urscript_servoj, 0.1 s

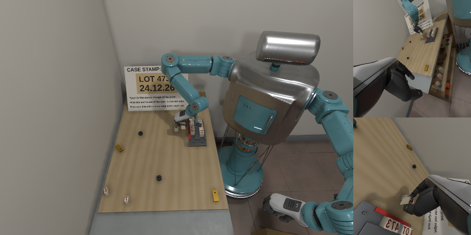R joints 109 51 -116 131 -107 105 -46, 369 -295 112, -27 -4 -96, 50 -86 -10, 10, tips 15 29 125, 15 64 126, 7 44 66. L joints 97 36 -64 53 108 -96 -65, 586 258 261, -2 2 -100, -6 100 2, 21, tips 15 -22 125, 15 -72 126, 7 -43 74. Torso joints 276. Base. Camera 940 154 925, -53 -46 -72, -64 76 -1
servoj([1.9104, 0.8954, -2.0201, 2.2914, -1.8708, 1.8277, -0.8004]) # right
rq_move(229) # right
set_thumb([0.015, 0.029, 0.125]) # right
set_index([0.015, 0.064, 0.126]) # right
set_middle([0.007, 0.044, 0.066]) # right
servoj([1.6886, 0.6282, -1.1203, 0.9231, 1.8821, -1.6777, -1.1305]) # left
rq_move(200) # left
set_thumb([0.015, -0.022, 0.125]) # left
set_index([0.015, -0.072, 0.126]) # left
set_middle([0.007, -0.043, 0.074]) # left
set_torso([0.276])
set_base([0.000, 0.000, 0.0000])

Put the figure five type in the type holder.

servoj([1.8677, 0.8021, -1.9939, 2.3507, -1.8797, 1.7930, -0.7976]) # right
rq_move(255) # right
set_thumb([0.015, 0.036, 0.123]) # right
set_index([0.016, 0.057, 0.124]) # right
servoj([1.6881, 0.6287, -1.1202, 0.9248, 1.8823, -1.6769, -1.1296]) # left
set_thumb([0.016, -0.022, 0.125]) # left
set_index([0.015, -0.071, 0.126]) # left
set_middle([0.007, -0.043, 0.073]) # left
set_base([0.000, 0.000, 0.0001])
